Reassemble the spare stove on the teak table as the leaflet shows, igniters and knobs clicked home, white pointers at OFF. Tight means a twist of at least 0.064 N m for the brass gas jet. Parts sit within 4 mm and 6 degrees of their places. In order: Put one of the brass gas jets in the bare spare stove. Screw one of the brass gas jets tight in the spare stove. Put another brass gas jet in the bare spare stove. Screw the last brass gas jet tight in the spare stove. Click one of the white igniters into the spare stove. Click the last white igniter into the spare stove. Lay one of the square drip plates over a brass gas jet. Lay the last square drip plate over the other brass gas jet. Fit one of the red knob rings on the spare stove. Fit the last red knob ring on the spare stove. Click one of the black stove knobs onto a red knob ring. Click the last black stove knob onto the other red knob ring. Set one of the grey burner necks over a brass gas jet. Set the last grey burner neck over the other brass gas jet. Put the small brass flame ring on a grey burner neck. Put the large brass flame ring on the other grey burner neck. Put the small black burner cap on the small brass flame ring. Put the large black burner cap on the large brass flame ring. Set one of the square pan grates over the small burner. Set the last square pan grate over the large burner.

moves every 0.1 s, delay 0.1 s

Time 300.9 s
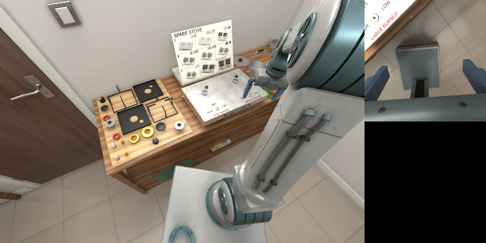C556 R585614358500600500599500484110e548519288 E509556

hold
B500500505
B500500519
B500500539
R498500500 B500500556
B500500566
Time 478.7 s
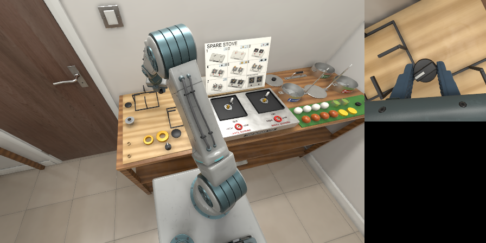C554 R473649417506592539599501483033e497542331 E486554

R558499486500517500500
R558500486500517500500
R558500486500517500500
R558499486499517500500
R559499486499517500500
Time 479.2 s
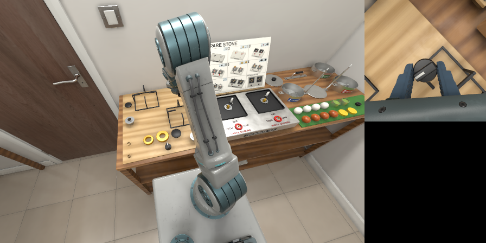C554 R504649409517592535589501454033e503536325 E486554

R559500485500517499500
R558500485500517499500
R557499485500517500500
R558499486500517500500
R558499485500517500500
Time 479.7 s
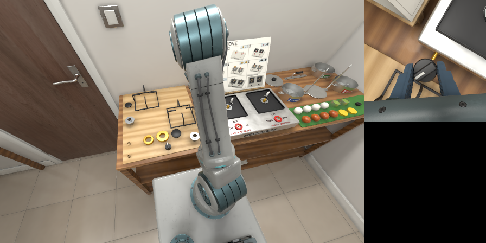C554 R534648401527592528570501429033e510532324 E486554

R558499485499517499500
R558500485499517499500
R558500485500517500500
R558499484500517500500
R558498484500517500500
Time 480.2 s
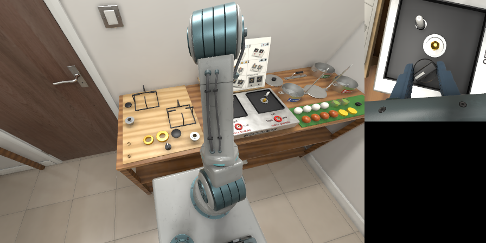C554 R565648393534592518545500411033e519532326 E486554

R557499485500517500500
R557499485500517500500e524505509
R558499485500517499500e525506509
R557499485500517499500
R557499484500517500500
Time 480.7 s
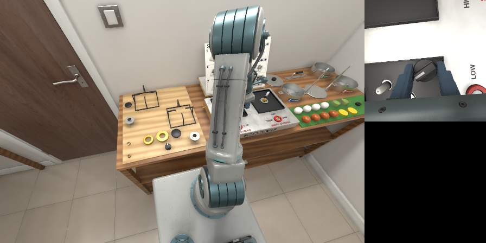C554 R595648385538592506516500401033e531534330 E486554

R557499484500517500500
R557499484500517500500
R556499485500517499500
R555500485500516499500
R552504486500515500500
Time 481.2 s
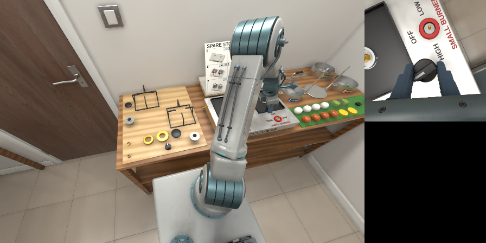C554 R624647377538592494485500401033e545540336 E486554

R545509487500514500500
R528516492500509500500
R511519497
R501513500
R499505500
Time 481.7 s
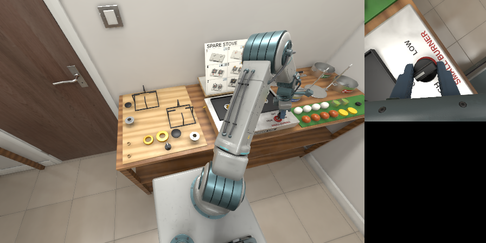C554 R640654373537592488469500405033e557549342 E486554

hold
hold
hold
R499504500
R499508500
R499511500500499499500
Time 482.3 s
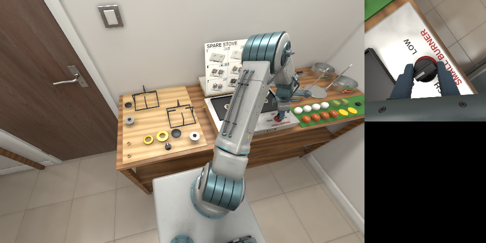C554 R640655373537592488469500405033e558550343 E486554

R499509500
R499510500
hold
R500510500500500502500
hold
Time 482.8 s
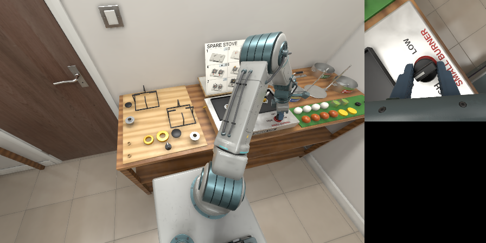C554 R640656373539591488470501405033e557551344 E486554

hold
R500506500
R499502500
R499501500
R499502500
R499506500
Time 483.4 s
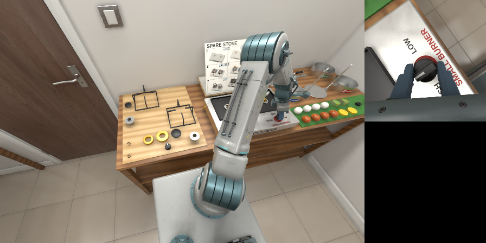C554 R639656373538592488470500405033e557550343 E486554

R499509500
R499510500
hold
hold
R499508500
R499505500
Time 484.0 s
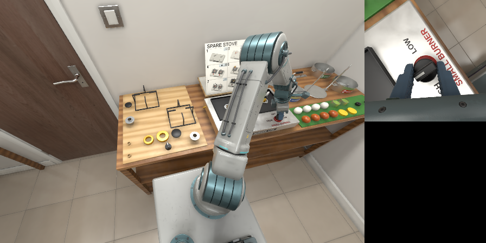C554 R640656373539591489470501405033e557550344 E486554

R499502500
R499500500
hold
R500499500
hold
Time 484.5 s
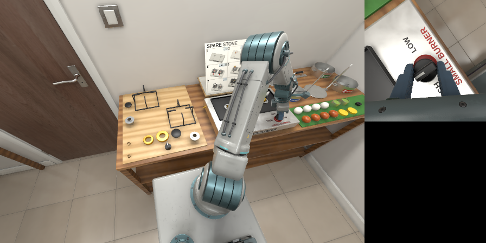C554 R639656373537592488470500405033e557550343 E486554

hold
hold
R500502500
R500503500
R500504500
hold
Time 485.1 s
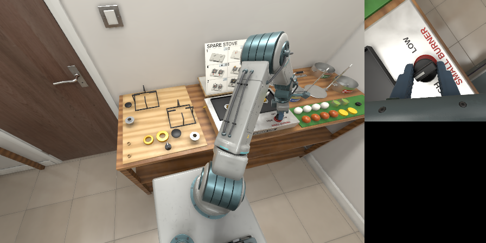C554 R639656373538592489470500405033e557550343 E486554

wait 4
R501504499
R500504499
R499504499
R499504500
hold
R499503501
R500503501
R500504501
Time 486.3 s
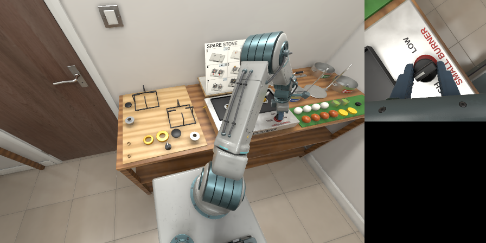C554 R639656373538592488470500405033e557550343 E486554

R501504501
hold
R502503501
R502504500
R502504499
R500504497
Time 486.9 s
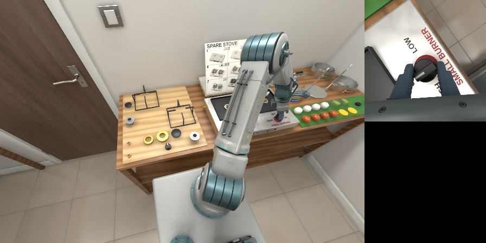C554 R640656373537592488470500405033e558550343 E486554

R500503497
R500504496
R499504496
R498504497
R498503498
